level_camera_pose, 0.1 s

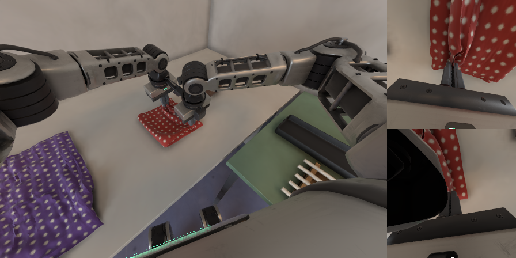R -7 380 338, -5 98 21, 76 -10 64, 2. L -121 379 443, -5 98 21, -76 10 -64, 3. Base. Head -17 52. Camera 1213, 0 78 62, 100 0 0
R498595335495598521576490564002 L470595361495598521424510436003 B500500500 E500500

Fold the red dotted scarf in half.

R500596334495598521576490564001 L470596361495598521424510436004
